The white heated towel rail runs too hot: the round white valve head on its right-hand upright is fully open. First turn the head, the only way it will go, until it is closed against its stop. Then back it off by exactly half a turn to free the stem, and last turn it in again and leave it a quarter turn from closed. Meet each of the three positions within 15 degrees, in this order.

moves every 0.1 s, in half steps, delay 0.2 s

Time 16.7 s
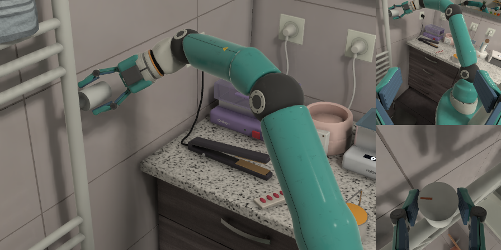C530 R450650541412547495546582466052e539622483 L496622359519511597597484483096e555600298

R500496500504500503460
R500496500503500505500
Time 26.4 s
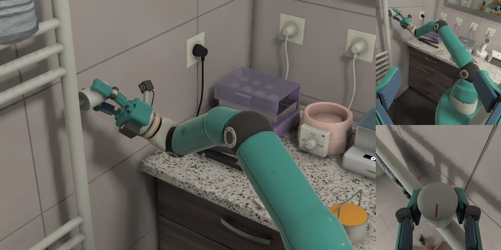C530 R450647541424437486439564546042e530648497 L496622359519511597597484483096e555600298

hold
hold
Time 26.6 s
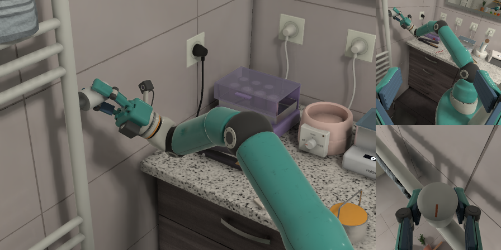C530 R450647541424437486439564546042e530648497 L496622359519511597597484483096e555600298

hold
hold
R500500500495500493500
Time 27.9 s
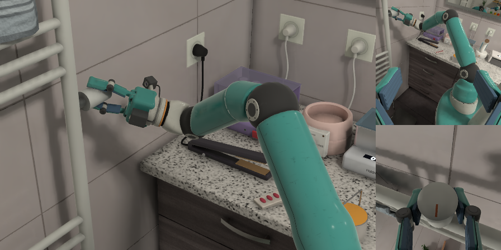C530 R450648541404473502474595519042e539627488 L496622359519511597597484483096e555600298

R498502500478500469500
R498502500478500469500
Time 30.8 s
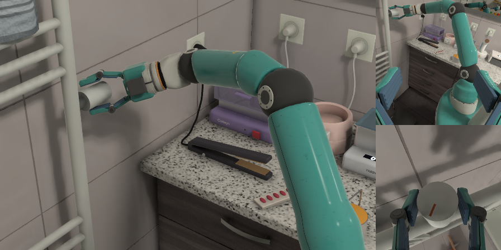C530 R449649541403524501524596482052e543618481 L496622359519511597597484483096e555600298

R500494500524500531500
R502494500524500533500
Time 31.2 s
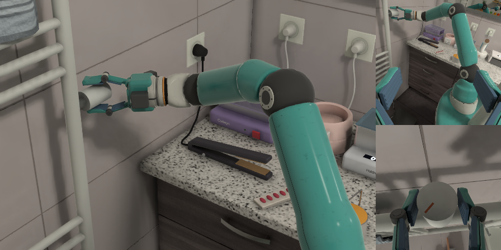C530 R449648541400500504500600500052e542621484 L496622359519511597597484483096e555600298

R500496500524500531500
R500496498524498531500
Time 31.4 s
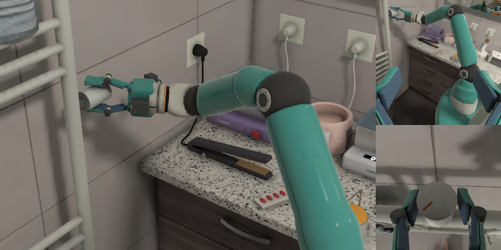C530 R449648542401487504488599509052e541623486 L496622359519511597597484483096e555600298

R500494498522500531500
R502494498522500531500
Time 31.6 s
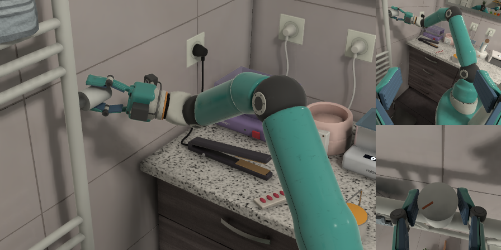C530 R449648541403476502477595518052e539627488 L496622359519511597597484483096e555600298

R502494498524500531500
R502496500524500533500
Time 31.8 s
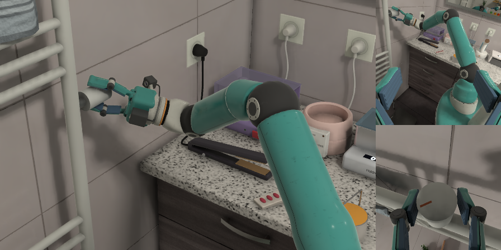C530 R450647541406465500466590526052e537631491 L496622359519511597597484483096e555600298

R500496498524498533500
R502496498522498531500
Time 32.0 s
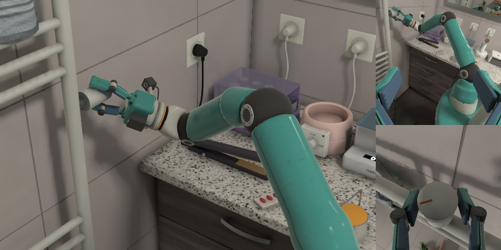C530 R450647541411454496456583535052e534637494 L496622359519511597597484483096e555600298

R502496498518500524500
R502498498511500516500
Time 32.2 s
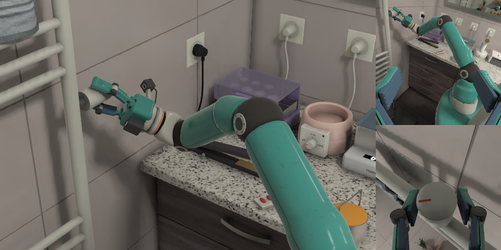C530 R450647541418444490446573541052e531644496 L496622359519511597597484483096e555600298

R502496498506500509500
hold
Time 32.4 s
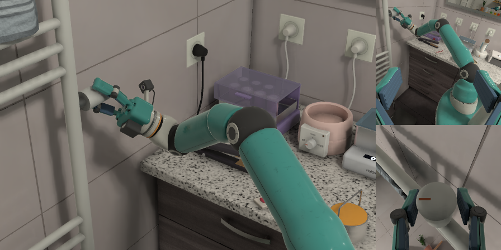C530 R450647541422439487440566546052e530647497 L496622359519511597597484483096e555600298

hold
R500498500498500498460
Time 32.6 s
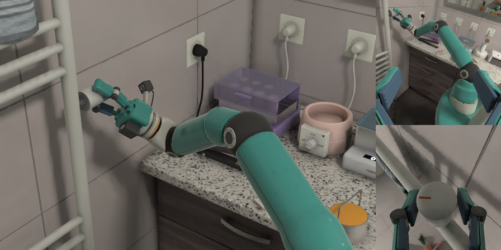C530 R450647541424437486438563547052e529648497 L496622359519511597597484483096e555600298

R500498500498500498460
R500498500496500497460
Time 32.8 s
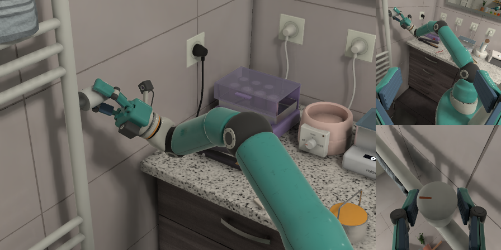C530 R450647541424437486438563547052e529648497 L496622359519511597597484483096e555600298

R500498500495500495460
R500500502489500484460
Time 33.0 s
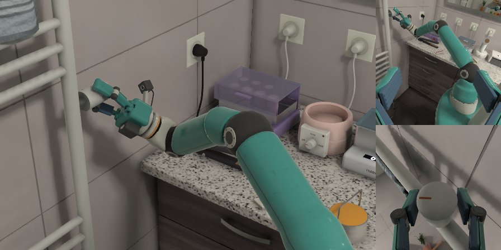C530 R450647541423437486439564546044e530647497 L496622359519511597597484483096e555600298

R500500502481500474490
R500500502476500469490
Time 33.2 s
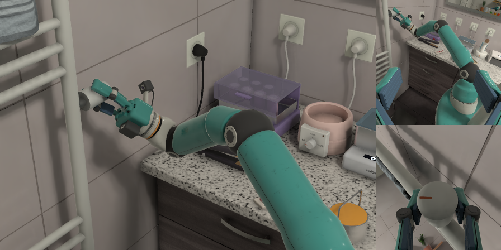C530 R450647541422439488441567545042e531644496 L496622359519511597597484483096e555600298

R500500502476500467490
R500500502476500467500
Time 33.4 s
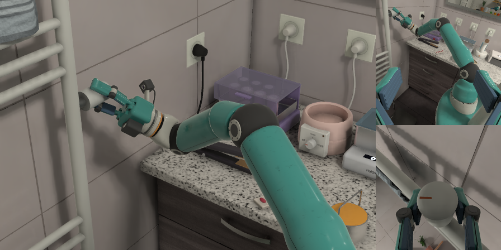C530 R450647541415447492449576539041e534638494 L496622359519511597597484483096e555600298

R500500502476500469500
R500500502478500469500
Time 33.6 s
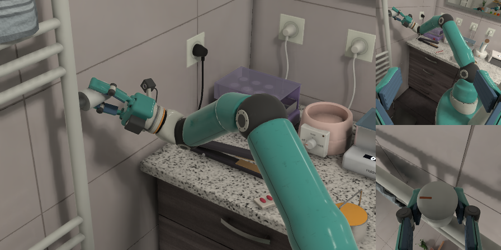C530 R450647541410458497459586531041e537632491 L496622359519511597597484483096e555600298

R500500502478500469500
R500502502476500469500
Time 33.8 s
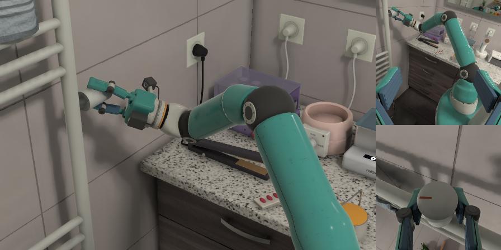C530 R450648541405468500469592523041e539628489 L496622359519511597597484483096e555600298

R500502502476500469500
R500502502476502469500
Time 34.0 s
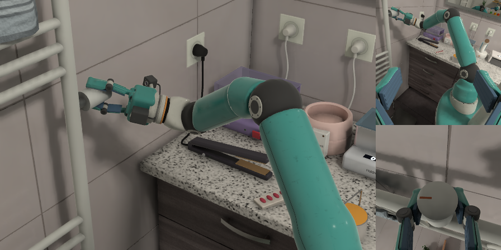C530 R450648541402480502480597515041e541624486 L496622359519511597597484483096e555600298

R500502502476502469500
R500502500476500469500
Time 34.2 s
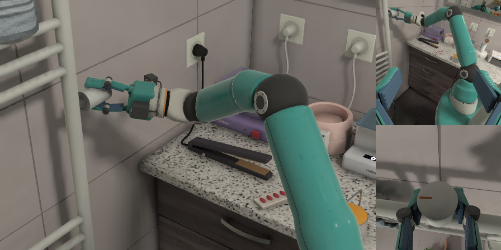C530 R450648541400492503492600506041e542621484 L496622359519511597597484483096e555600298

R500502500476500469500
R500502500476500469500
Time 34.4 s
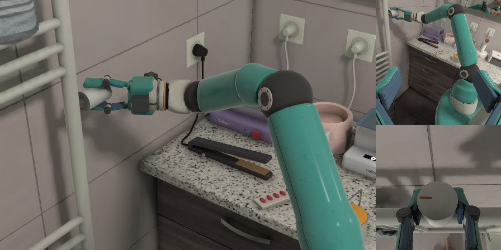C530 R450648541400504504504600497041e543619482 L496622359519511597597484483096e555600298

R500502500478500469500
R500502500478500469500
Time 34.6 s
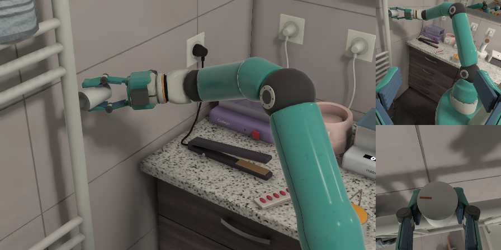C530 R450649541401517503516598488041e543618481 L496622359519511597597484483096e555600298

R500502500476500469500
R500500500476500469500
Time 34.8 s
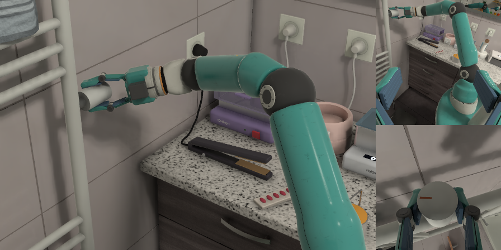C530 R450649541404528501527594480041e542618481 L496622359519511597597484483096e555600298

R500500500478500469500
R500500500480500476500
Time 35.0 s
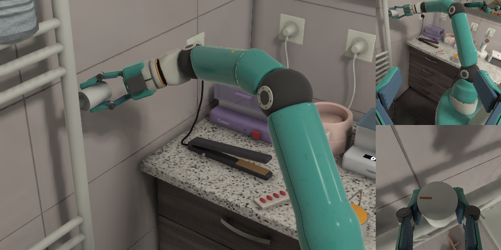C530 R450649541408539498538588471041e541620482 L496622359519511597597484483096e555600298

R500500500487500483500
R500500500492500490500
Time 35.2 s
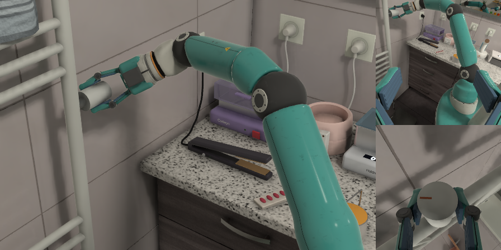C530 R450650541413549494547580464041e538623484 L496622359519511597597484483096e555600298

hold
hold
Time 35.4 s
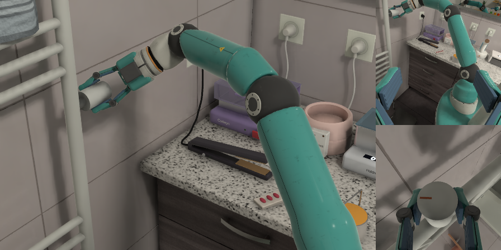C530 R450650541416553492552576461041e537624485 L496622359519511597597484483096e555600298

R498498500505500507500
R498498500511500516500
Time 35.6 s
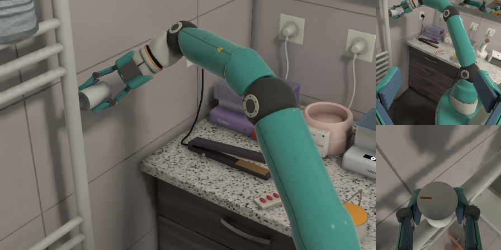C530 R450650541416554492552575460041e536625485 L496622359519511597597484483096e555600298

R498496502518500524500
R498496500521500529500
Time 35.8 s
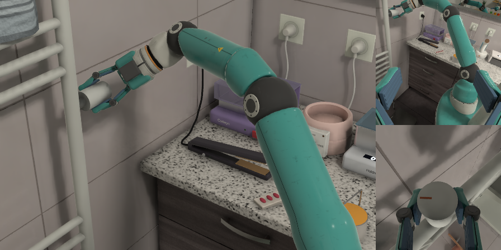C530 R450650541414551493550578462041e538622484 L496622359519511597597484483096e555600298

R498496500522500531500
R498496500522500531500
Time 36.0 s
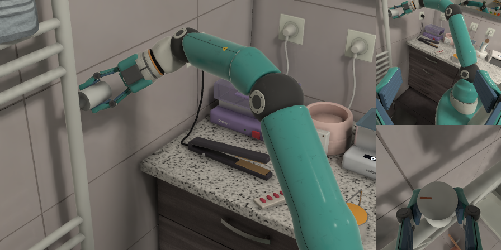C530 R450650541410543496542585468041e541620482 L496622359519511597597484483096e555600298

R498496500522500531500
R498496500522500531500
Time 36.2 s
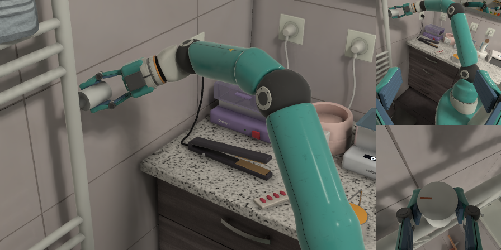C530 R450649541406533500532592476041e543618481 L496622359519511597597484483096e555600298

R498496500522500531500
R498496500522500531500
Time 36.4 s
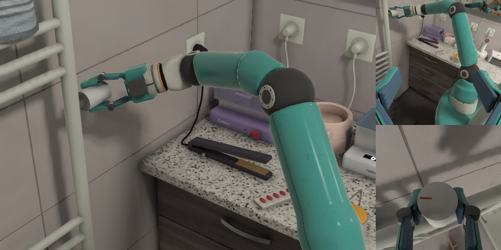C530 R450649541402522502521596484041e543618481 L496622359519511597597484483096e555600298

R498496500522500531500
R498496500522500531500
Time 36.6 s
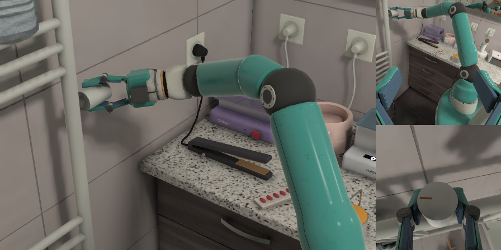C530 R450649541401510504510599493041e543619482 L496622359519511597597484483096e555600298

R498496500522500531500
R498496500522500531500
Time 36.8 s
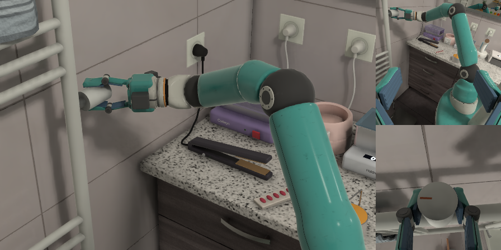C530 R450648541400498504499600501041e543621484 L496622359519511597597484483096e555600298

R498496500522498531500
R498496498524498531500
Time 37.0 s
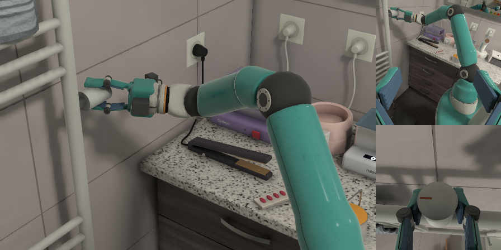C530 R450648541401487504487599510041e541623486 L496622359519511597597484483096e555600298

R498496498524498531500
R498496498522498531500
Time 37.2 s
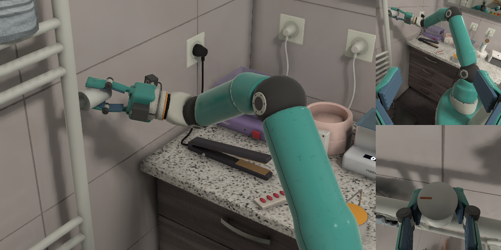C530 R450648541403476502476595518041e539627488 L496622359519511597597484483096e555600298

R500496498522498531500
R500496498524498531500
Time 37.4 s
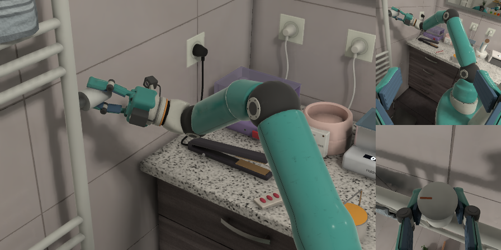C530 R450647541407464500466590526041e537631491 L496622359519511597597484483096e555600298

R500496498524498531500
R500496498523498529500
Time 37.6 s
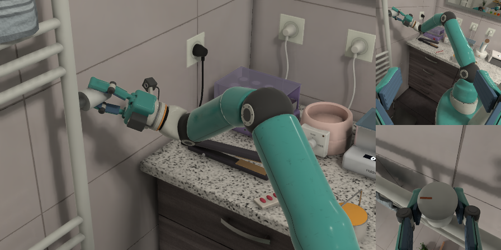C530 R450647541411454496456583534041e535637493 L496622359519511597597484483096e555600298

R500496498518498524500
R498496498513498517500
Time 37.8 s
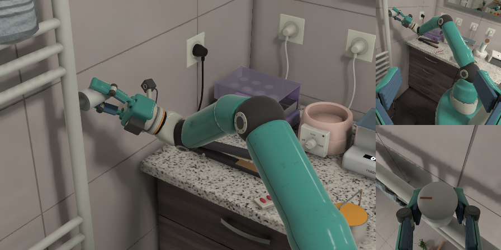C530 R450647541417445492447574541041e532642496 L496622359519511597597484483096e555600298

R498498498508500510500
hold
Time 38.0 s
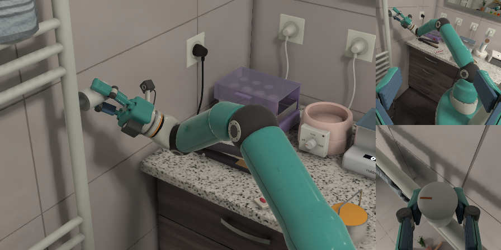C530 R450647541421439488441567545041e530646497 L496622359519511597597484483096e555600298

hold
R500498500500500500540
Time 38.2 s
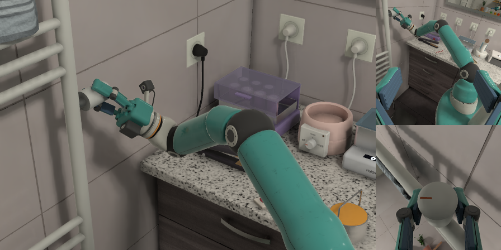C530 R450647541423438487440565546041e530647497 L496622359519511597597484483096e555600298

R500500500500500500540
R500500500500500500540
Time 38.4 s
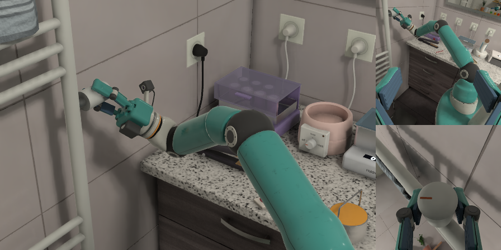C530 R450647541423438487440565546041e530647497 L496622359519511597597484483096e555600298

R502500500500500500540
R506498499500498500540
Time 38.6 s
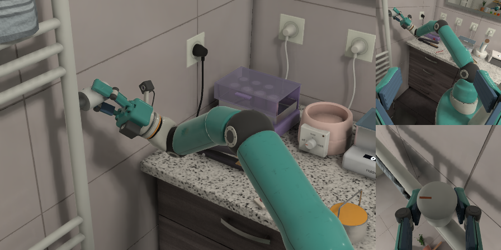C530 R450647541423438487440565546053e530647497 L496622359519511597597484483096e555600298

R508500500500498500530
R516510503
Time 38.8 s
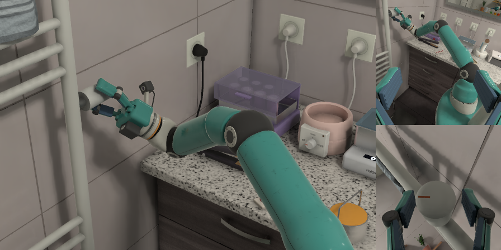C530 R451647541423438487440565546079e530647497 L496622359519511597597484483096e555600298

R530520504498500498500
R552526504495500495500
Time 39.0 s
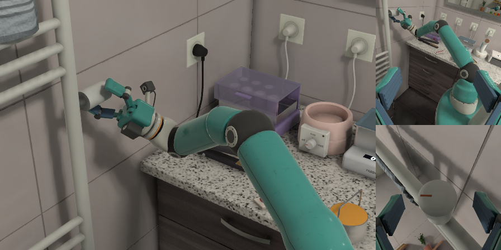C530 R452648541423438486440565546095e531647497 L496622359519511597597484483096e555600298

R573526502495500493500
R593520496495500493500
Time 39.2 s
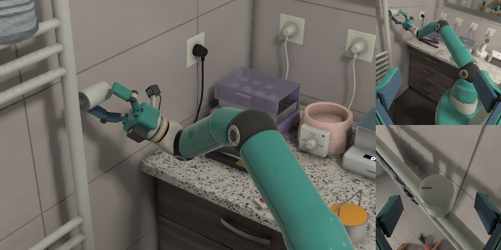C530 R457652542422439488441567545095e534646498 L496622359519511597597484483096e555600298

R602512491495500493500
R594502488495500493500
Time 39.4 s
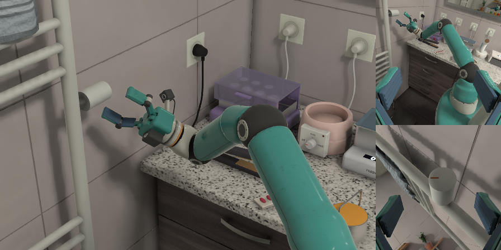C530 R467654542420441489443570543095e539643498 L496622359519511597597484483096e555600298

R578498487497498495500
R544498492498498498500
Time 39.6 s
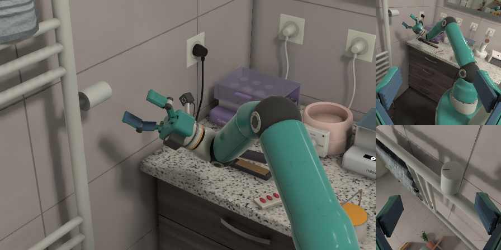C530 R478655540418443491445572542095e545638497 L496622359519511597597484483096e555600298

R515498499
hold
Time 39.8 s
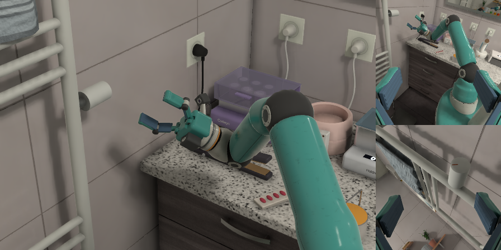C530 R483655539418444491446573541095e548636497 L496622359519511597597484483096e555600298

hold
hold
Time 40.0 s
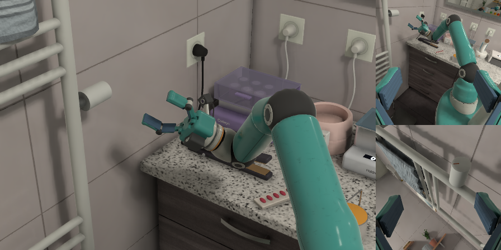C530 R483655539417444491446573541095e548636497 L496622359519511597597484483096e555600298

hold
hold
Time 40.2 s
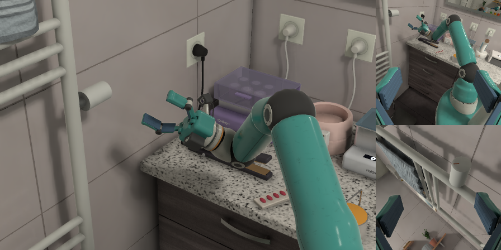C530 R483655539418444491446573541095e548636497 L496622359519511597597484483096e555600298

hold
hold
